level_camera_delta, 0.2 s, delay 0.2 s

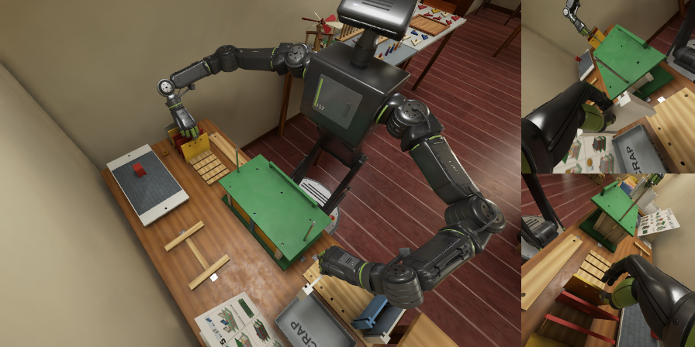R -282 788 759, 2 100 0, 64 -1 -76, 16, tips 15 31 125, 23 62 125, 6 63 125, -10 40 66, -21 39 60. L 221 695 159, -11 99 -7, 65 2 -76, 1, tips 15 -38 124, 24 -54 125, 6 -55 125, -10 -42 56, -22 -42 51. Base. Camera 939, 3 82 57, 100 -4 0

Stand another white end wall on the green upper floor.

R500500500500500500501t500500500i500500500m500500500r500500500l500500499 L410461548500500500499t501486495i498507497m499506497r500500500l501501501
